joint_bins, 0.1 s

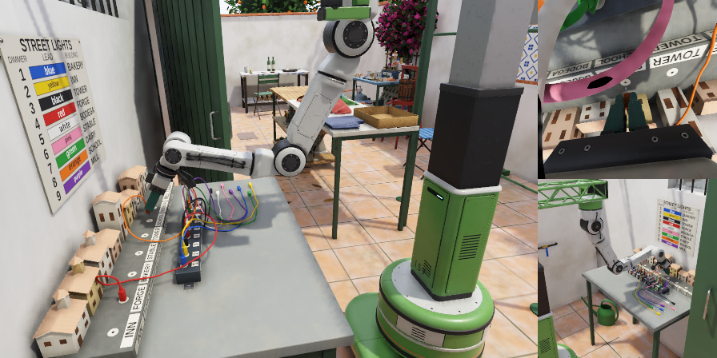R joints 2 21 0 83 0 -73 1, 935 -81 86, 50 -2 -86, 3 100 0, 11. Torso joints 591. Base. Camera 681 929 562, -12 -92 -38, -99 15 -3

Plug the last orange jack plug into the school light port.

128 128 128 127 128 128 128 0 128 128 128 128
